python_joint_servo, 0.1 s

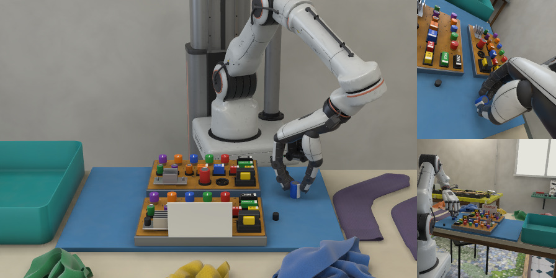R joints -12 36 74 -64 126 104, 607 20 51, 0 0 -100, -71 -71 0, 19, tips 21 45 177, 34 85 178, 9 86 178, -14 57 94, -31 56 85. Torso joints 363. Base. Camera 1850 -422 684, -91 17 -37, 19 98 -1
arm.servo_j([-0.203, 0.623, 1.298, -1.124, 2.206, 1.807])
arm.gripper.move(0.019)
arm.move_thumb(0.021, 0.045, 0.177)
arm.move_index(0.034, 0.085, 0.178)
arm.move_middle(0.009, 0.086, 0.178)
arm.move_ring(-0.014, 0.057, 0.094)
arm.move_little(-0.031, 0.056, 0.085)
torso.move(0.363)
base.move(0.000, 0.000, 0.000)

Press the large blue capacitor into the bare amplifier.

arm.servo_j([-0.205, 0.586, 1.289, -1.181, 2.256, 1.722])
arm.gripper.move(0.000)
arm.move_thumb(0.023, 0.068, 0.170)
arm.move_index(0.032, 0.077, 0.175)
arm.move_middle(0.008, 0.075, 0.174)
arm.move_ring(-0.014, 0.057, 0.090)
arm.move_little(-0.030, 0.057, 0.081)
